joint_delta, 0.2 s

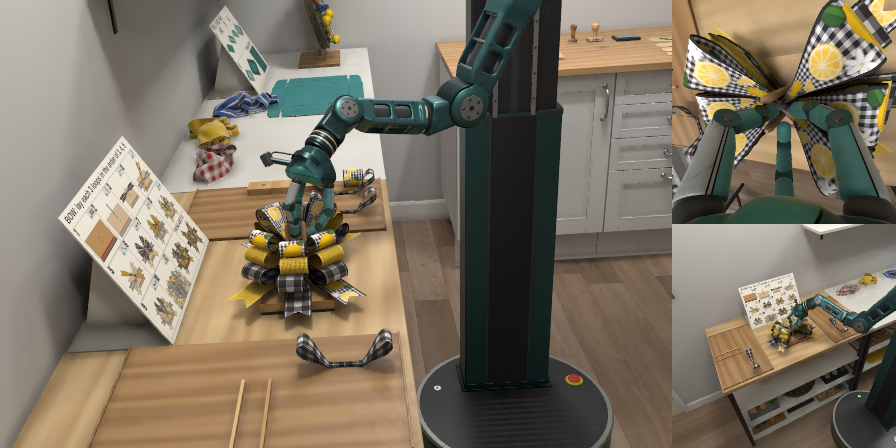R joints 71 23 79 38 -50 136, 337 -501 976, 28 -25 -93, -73 56 -38, 17, tips 0 -16 152, 14 8 152, -15 8 153. Torso joints 812. Base. Camera 1732 -390 1633, -91 -3 -42, 0 100 -7

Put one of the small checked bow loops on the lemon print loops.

R503496528490479516499t500500500i500500500m500500500 B500500500
